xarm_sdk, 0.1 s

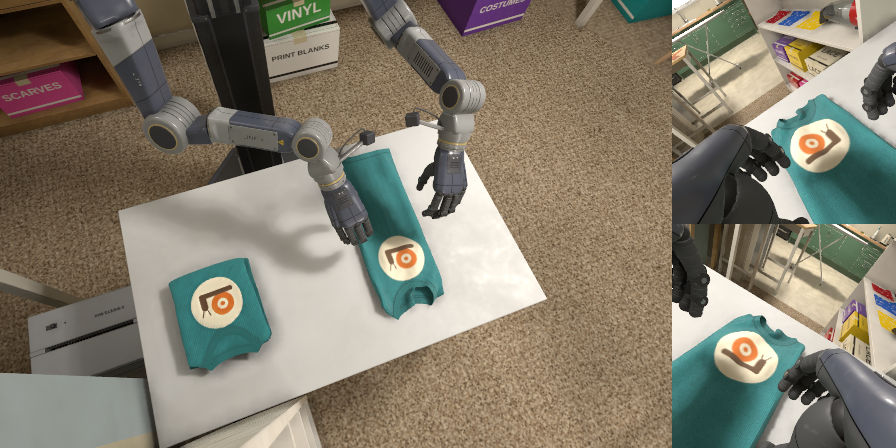R 484 149 86, 3 22 -97, 99 9 5, 53, tips 15 13 124, 21 81 125, 4 81 126, -13 82 121, -28 83 109. L 490 308 112, 2 -22 -97, -98 17 -5, 53, tips 15 -13 125, 21 -81 126, 4 -81 126, -13 -81 122, -27 -84 109. Base. Camera 787 -48 922, -34 16 -92, 33 94 4
right.set_servo_cartesian([484.4, 149.3, 86.5, 177.2, -12.5, 95.9])
right.set_gripper_position(472)
right.move_thumb(15.1, 12.6, 124.5)
right.move_index(21.3, 81.0, 125.1)
right.move_middle(3.8, 80.8, 125.5)
right.move_ring(-12.8, 81.9, 121.3)
right.move_little(-27.9, 83.3, 109.3)
left.set_servo_cartesian([489.9, 308.1, 112.0, -176.8, -12.5, -100.3])
left.set_gripper_position(470)
left.move_thumb(15.4, -12.7, 124.8)
left.move_index(21.3, -80.7, 125.8)
left.move_middle(3.6, -80.9, 125.5)
left.move_ring(-13.0, -81.1, 121.9)
left.move_little(-27.2, -84.0, 109.5)
base.move(0.0, 0.0, 0.0)

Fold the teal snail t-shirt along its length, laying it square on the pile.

right.set_servo_cartesian([484.5, 149.3, 85.6, 177.1, -12.5, 95.9])
right.set_gripper_position(475)
right.move_thumb(15.1, 12.7, 124.5)
right.move_index(21.3, 80.8, 125.1)
right.move_middle(3.9, 80.5, 125.5)
right.move_ring(-12.8, 82.0, 121.3)
right.move_little(-27.8, 83.4, 109.3)
left.set_servo_cartesian([489.6, 308.0, 111.1, -176.8, -12.5, -100.3])
left.set_gripper_position(473)
left.move_thumb(15.0, -12.8, 124.8)
left.move_index(21.2, -80.1, 125.8)
left.move_middle(3.7, -81.0, 125.5)
left.move_ring(-12.9, -80.9, 121.9)
left.move_little(-27.0, -84.0, 109.5)
base.move(0.0, -0.1, 0.0)
